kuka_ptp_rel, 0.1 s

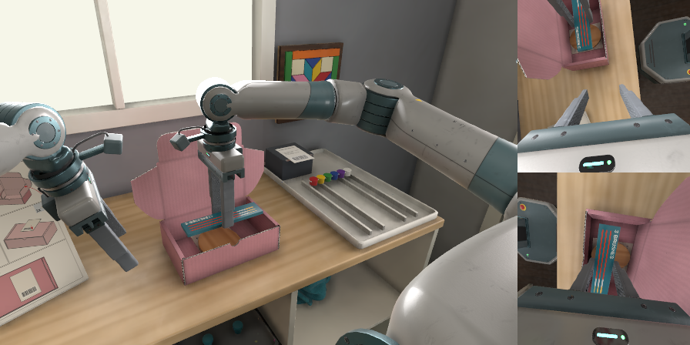R joints 98 7 -88 84 98 -94 -14, 601 65 105, 0 0 -100, 100 3 0, 44. L joints 114 63 -103 116 109 -73 -38, 549 278 137, 13 -33 -94, -99 -4 -12, 75. Torso joints 518. Base. Camera 13 301 534, 78 -43 -46, -48 -88 1

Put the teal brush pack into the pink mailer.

R: PTP_REL {A1 -0.90, A2 0.01, A3 -0.95, A4 0.16, A5 -0.81, A6 1.13, A7 0.02}
R: GRIP(38.6)
